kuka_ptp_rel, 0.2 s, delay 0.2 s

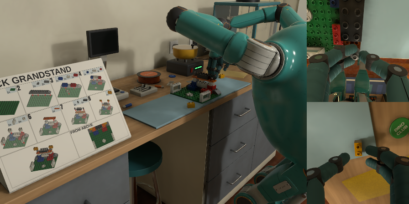R joints 128 82 -104 104 105 -75 57, 511 -292 72, -1 0 -100, 98 -22 -1, 25, tips 0 -22 145, 12 20 147, -12 20 147. L joints 133 39 -86 108 -74 79 6, 397 -38 104, 1 0 -100, 0 -100 0, 3, tips 0 10 144, 12 -9 145, -12 -12 146. Torso joints 377. Base. Camera -319 1129 494, 65 -67 -37, -72 -70 0

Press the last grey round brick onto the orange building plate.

R: PTP_REL {A1 -0.02, A2 -0.04, A3 -0.01, A4 -0.08, A5 0.02, A6 0.01, A7 -0.05}
R: GRIP(25.4)
L: PTP_REL {A1 -0.14, A2 -0.07, A3 -0.04, A4 -0.55, A5 -0.05, A6 0.09, A7 -0.50}
L: GRIP(0.0)
